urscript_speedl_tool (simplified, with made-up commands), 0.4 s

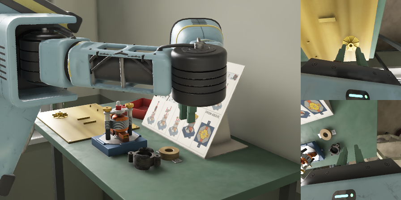R 96 338 1019, 0 100 0, 53 0 -85, 22. L -342 453 1507, 0 100 0, -96 0 -28, 30. Base. Camera 500, 0 28 96, 100 0 0

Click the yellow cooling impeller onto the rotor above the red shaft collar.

right: speedl(in_tool([0.000, 0.000, 0.000, 0.00, 0.00, 0.00]), a=5)
right: rq_move(204)
left: speedl(in_tool([-0.001, 0.001, 0.054, 0.00, 0.00, 0.00]), a=5)
left: rq_move(185)
set_base([0.000, 0.000, 0.000])
